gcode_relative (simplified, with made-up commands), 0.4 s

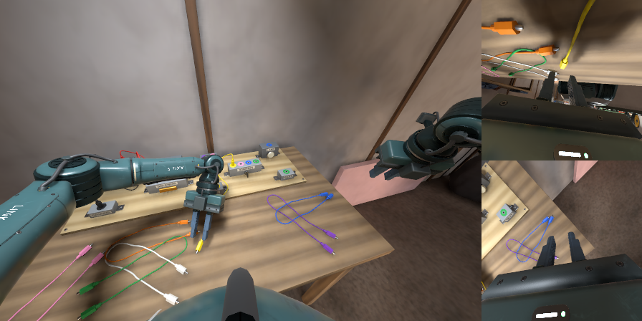R 436 -384 214, 41 -11 -91, -26 -97 0, 26. L 356 122 49, -69 15 -71, -23 -97 1, 26. Base. Head 0 38. Camera 116 0 513, 79 0 -62, 0 -100 0

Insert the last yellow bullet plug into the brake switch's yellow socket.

T2 G91 G1 X-1.8 Y0.4 Z-7.5 A0.4 B0.6 C0.2 S26.1
